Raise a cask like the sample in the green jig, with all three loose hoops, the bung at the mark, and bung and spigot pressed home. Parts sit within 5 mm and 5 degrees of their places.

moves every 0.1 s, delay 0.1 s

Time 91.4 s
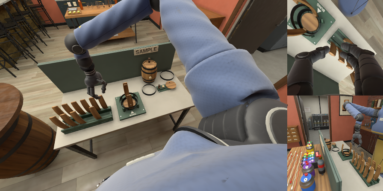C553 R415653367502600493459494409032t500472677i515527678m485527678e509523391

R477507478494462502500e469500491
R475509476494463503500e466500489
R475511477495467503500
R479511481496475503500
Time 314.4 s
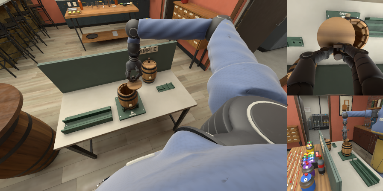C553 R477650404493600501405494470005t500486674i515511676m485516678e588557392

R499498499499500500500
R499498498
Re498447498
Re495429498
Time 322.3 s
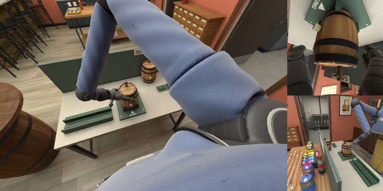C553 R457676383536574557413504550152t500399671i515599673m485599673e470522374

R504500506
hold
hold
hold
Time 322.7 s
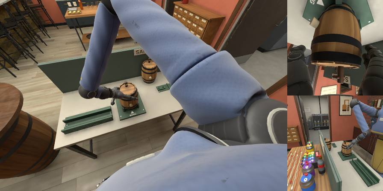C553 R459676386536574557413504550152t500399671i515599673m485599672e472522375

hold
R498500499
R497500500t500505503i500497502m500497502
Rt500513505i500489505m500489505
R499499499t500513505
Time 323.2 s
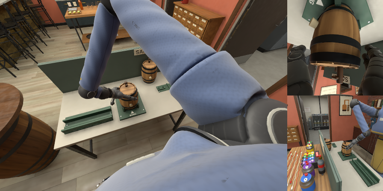C553 R458676387536574557414504550152t500403674i515597674m485597674e472522375

Rt500510503i500490504m500490504
Rt500499500i500494502m500495502
Rt500507503i500484505m500481506
Rt500527508i500470507m500467508
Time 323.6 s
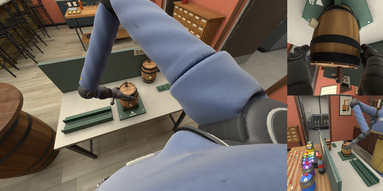C553 R458677387536574557413503550152t500408676i515587678m485590677e472523375

Rt500545509i500461507m500457508
Rt500546508i500465505m500461506
Rt500553508i500462502m500457503
hold
Rm500457504
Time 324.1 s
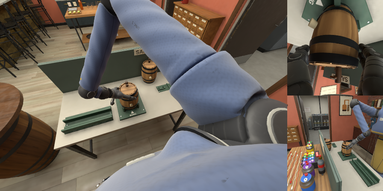C553 R458677387536574557413504550152t500408676i515581679m485585678e472523375

Rt500551508i500465503m500459504
Rt500546509i500469504m500463505
R500501499t500543509i500471504m500465505
R500503499t500541509i500473504m500466505
R500505498t500540509i500474504m500467505
R500506499500500500500t500541508
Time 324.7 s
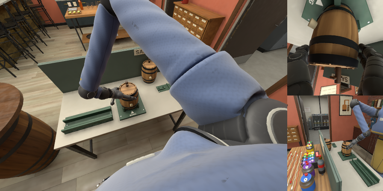C552 R458677387536574557413504550152t500409677i515580679m485585677e471524375

Rt500540508i500475503
Rt500539508
hold
Rt500536508i500478503m500468505
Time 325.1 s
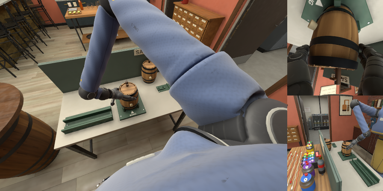C552 R458678387536574557413504549151t500409677i515579679m485586677e471524375

Rt500534508i500479503m500469505
R499503499500500500500i500480503m500470505
R498504498501500499500t500532508
R498504498t500531507i500482503m500472505
R497503497501501499500t500530507i500483503
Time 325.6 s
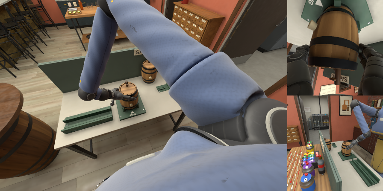C552 R457678386537573558413504549150t500409677i515579679m485586677e469525374

R497502497501501498500t500529507i500484503m500473505
R497502497501500498500t500528507i500485503m500474505
Rt500526507i500486503
R499501498i500488502m500475505
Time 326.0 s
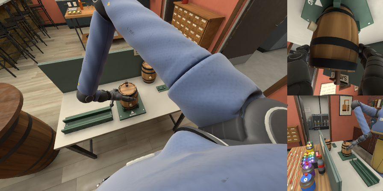C552 R456679386538571559413505549150t500410677i515578679m485586677e466527372

Rt500527507
Rt500526507
R499501498
Rt500525507i500489503
Rt500519506i500492502m500482505
Rt500506502i500497501m500494502
Rt500499500i500501500m500501500
Rt500498499i500502500m500502500
Rt500497499i500503500m500503500
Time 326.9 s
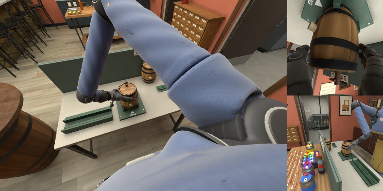C553 R456679386538571559413505549152t500407676i515580679m485588676e466527372

Rt500496498i500504500m500504500
Rt500488493i500517495m500511496
Rt500492495
Rt500497497m500506497
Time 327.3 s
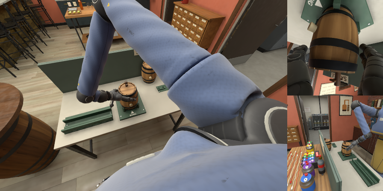C553 R456679385538571559413505550152t500399671i515593676m485597674e466527372

Rt500501501i500505498
Ri500502499
hold
Rt500501500
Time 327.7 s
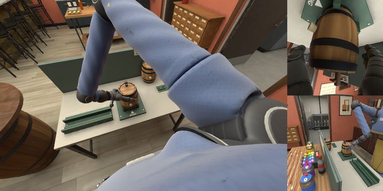C553 R456679386538571559413505550152t500399672i515598674m485599673e466527372

hold
hold
R500498499
R500497499
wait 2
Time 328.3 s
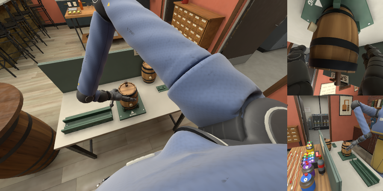C553 R456679386538571559413505550152t500400672i515598674m485599673e466527372

hold
R497491494t500498499i500502499m500502499
R495482489e497488495
R495476487497498499500e503478496
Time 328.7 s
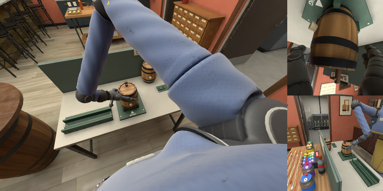C553 R455676384538571559413505550152t500399671i515599673m485600672e465524371

R496474489493494497500
R499476494487488496500
R502478500482483495500
R504479503479480496500
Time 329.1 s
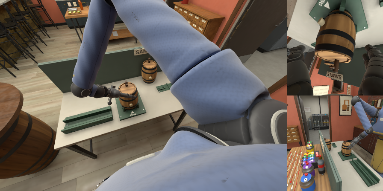C552 R455666382533579552407518533152t500398671i515600673m485600672e477511374

R503479503478479497500e561469519
R504480503479478497500e560473516
R503481504480477498500e561478515
R504483506481476500500e565484515
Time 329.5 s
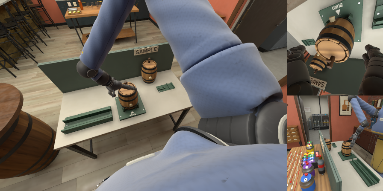C553 R456659383523591535404527494152t500398671i515600673m485600672e500499380

R506485509482475501500e566489514
R509488512483475502500e566494513
R509490514483475504500e562498510
R509490514484475505500
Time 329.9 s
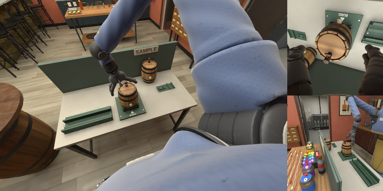C553 R459654387511598518413518454152t500398671i515600673m485600672e526495385

R508490513486475505500
R506491510488479505500e550513508
R505493508491484505500e545521510
R503496504495491503500e528517507
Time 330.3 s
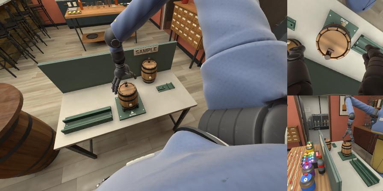C553 R461651392501600502431502427152t500398671i515600673m485600672e547498388

hold
hold
R498498498
hold
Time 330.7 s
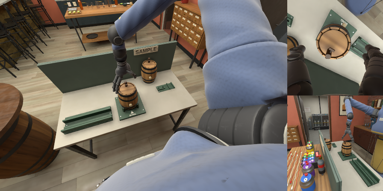C553 R461651392500600500434500425152t500398671i515600673m485600672e549499388

hold
hold
hold
R499510499500498500500t500504502i500496502m500496502e503519508
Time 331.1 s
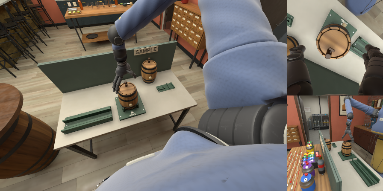C553 R461651393500600500433500425152t500398671i515600673m485600672e549500388

R499521500500495500500t500503502i500497502m500499501e505534513
R499530501500494500500t500508504i500493503m500495502e508546516
R499530502501494500500t500501500i500499501m500501500e510551516
R500525500t500505502i500494502m500495502e510546513
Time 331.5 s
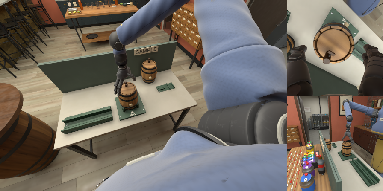C553 R461662394500600500440500420152t500404674i515595675m485597674e552516394

R500518499t500498500i500501500m500500501e510537509
R499510498t500501501i500498501m500498501
Rt500507503i500495502m500495502
Rt500499499i500502499m500500501
